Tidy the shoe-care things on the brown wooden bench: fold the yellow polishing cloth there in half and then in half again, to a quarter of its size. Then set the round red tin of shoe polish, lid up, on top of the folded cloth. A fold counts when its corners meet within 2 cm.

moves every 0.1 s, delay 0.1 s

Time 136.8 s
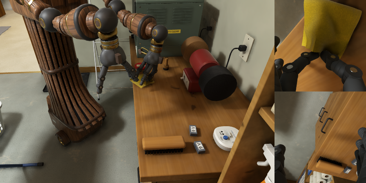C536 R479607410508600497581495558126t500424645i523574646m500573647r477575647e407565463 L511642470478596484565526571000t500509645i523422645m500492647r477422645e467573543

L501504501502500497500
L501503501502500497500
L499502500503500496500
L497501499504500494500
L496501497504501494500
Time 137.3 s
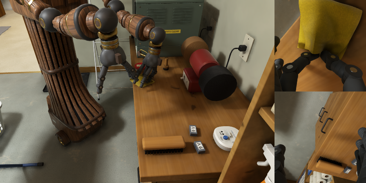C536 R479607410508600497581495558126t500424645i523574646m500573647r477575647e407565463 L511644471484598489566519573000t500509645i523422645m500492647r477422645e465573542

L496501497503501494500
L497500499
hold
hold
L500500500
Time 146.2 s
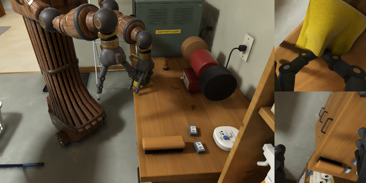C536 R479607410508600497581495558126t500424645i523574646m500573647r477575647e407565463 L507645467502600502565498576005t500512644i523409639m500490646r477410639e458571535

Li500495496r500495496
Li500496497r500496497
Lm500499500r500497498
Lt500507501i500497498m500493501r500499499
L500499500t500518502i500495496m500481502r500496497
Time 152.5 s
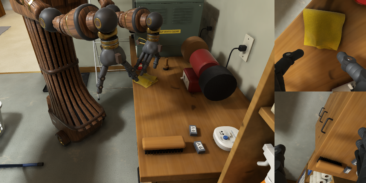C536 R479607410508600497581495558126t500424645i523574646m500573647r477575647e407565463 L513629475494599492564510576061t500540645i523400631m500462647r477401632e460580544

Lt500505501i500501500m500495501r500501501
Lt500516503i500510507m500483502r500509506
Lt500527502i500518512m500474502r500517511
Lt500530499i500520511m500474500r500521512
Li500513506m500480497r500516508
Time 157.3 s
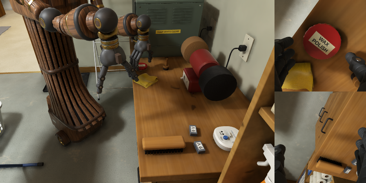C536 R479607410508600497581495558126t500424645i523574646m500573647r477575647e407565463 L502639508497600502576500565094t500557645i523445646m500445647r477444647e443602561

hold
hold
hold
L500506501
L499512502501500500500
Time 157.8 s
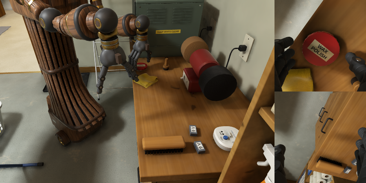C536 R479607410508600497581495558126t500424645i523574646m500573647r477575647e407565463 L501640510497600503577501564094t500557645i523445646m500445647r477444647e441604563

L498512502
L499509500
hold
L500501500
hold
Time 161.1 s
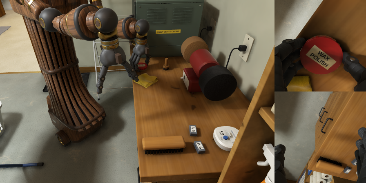C536 R479607410508600497581495558126t500424645i523574646m500573647r477575647e407565463 L501645510496600504577500564069t500546645i523466647m500459647r477466647e440605564

hold
L500494500
L500488500
L500485499498500500500
L501484496497500500500
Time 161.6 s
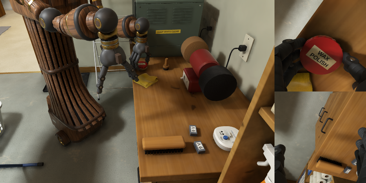C536 R479607410508600497581495558126t500424645i523574646m500573647r477575647e407565463 L501642510496600503577501564069t500546645i523466647m500459646r477466647e440604564

L502485489497500500500
L503486479498500501500
L505489468502500502500
L508491459504500501500
L508495454503500499500
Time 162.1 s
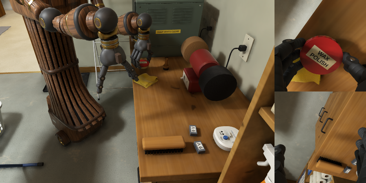C536 R479607410509600497581495558126t500424645i523574646m500573647r477575647e407565463 L503635499495600502576503564069t500546645i523466647m500459646r477466647e445599557

L508499454501500498500
L507502461
L505504470
L503503483
hold
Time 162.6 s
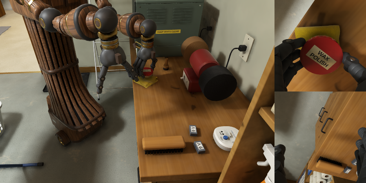C536 R479607410508600497581495558126t500424645i523574646m500573647r477575647e407565463 L508636478496600505577500564069t500546645i523466647m500459646r477466647e455582542

hold
hold
hold
L500506500
L500512500
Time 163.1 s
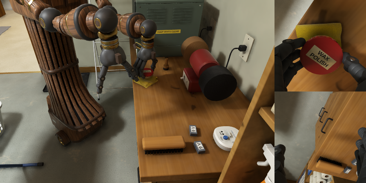C536 R479607410508600497581495558126t500424645i523574646m500573647r477575647e407565463 L508636478496600504576500564069t500546645i523466647m500459646r477466647e455581542

L500512500
L500510500
L499508501
L499506500
L499504500
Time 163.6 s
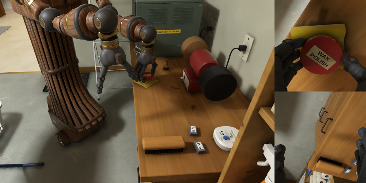C536 R479607410508600497581495558126t500424645i523574646m500573647r477575647e407565463 L508643478496600504576500564069t500546645i523466647m500459646r477466647e456581542

L500503500
hold
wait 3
Lt500488499m500505500
Lt500493500i500501500m500501500r500501500
Lt500502500i500490500m500494500r500490500
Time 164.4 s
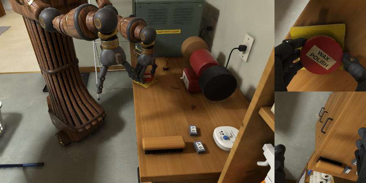C536 R479607410508600497581495558126t500424645i523574646m500573647r477575647e407565463 L508644478496600504576500564069t500546645i523466647m500459646r477466647e456581542

Lt500508500i500483500m500489500r500483500
Lt500509500i500483500m500489500r500483500
Lm500493500
Li500495500r500495500
hold
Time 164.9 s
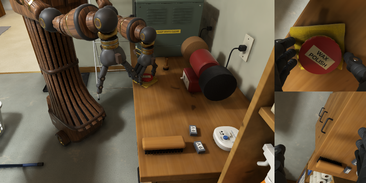C536 R479607410508600497581495558126t500424645i523574646m500573647r477575647e407565463 L508644478496600504576500564089t500554645i523447647m500447647r477447647e456581542

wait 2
L500499501
hold
L500498500
L500493500
L500486500
L499476500
L499467500
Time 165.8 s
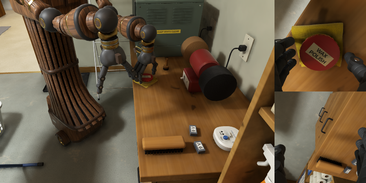C536 R479607410508600497581495558126t500424645i523574646m500573647r477575647e407565463 L508641478496600504576500564090t500555645i523447647m500447647r477447647e456581542

L500461501
L500457501
L500455500500500499500
L500458500499500498500
L499475501
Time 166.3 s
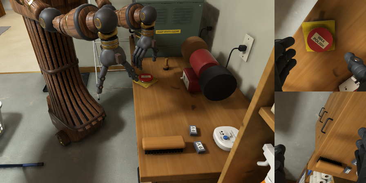C536 R479607410508600497581495558126t500424645i523574646m500573647r477575647e407565463 L508619478497600503576500564090t500555645i523447647m500447647r477447647e455579540

L499492501
L500499500500500500500
hold
L500500500
hold
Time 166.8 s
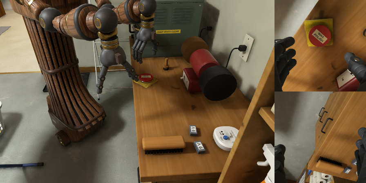C536 R479607410508600497581495558126t500424645i523574646m500573647r477575647e407565463 L508613478499600502576500564090t500555645i523447647m500447647r477447647e455578539

hold
hold
hold
hold
hold
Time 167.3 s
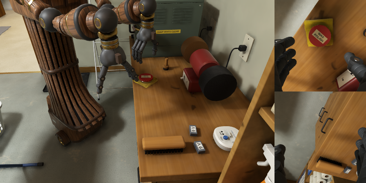C536 R479607410508600497581495558126t500424645i523574646m500573647r477575647e407565463 L508613478499600502576500564090t500555645i523447647m500447647r477447647e455578539

hold
hold
hold
hold
hold
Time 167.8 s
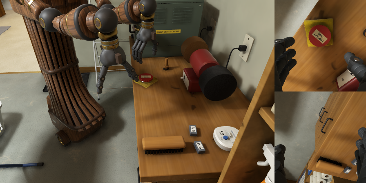C536 R479607410508600497581495558126t500424645i523574646m500573647r477575647e407565463 L508613478499600502576500564090t500555645i523447647m500447647r477447647e455578539

done
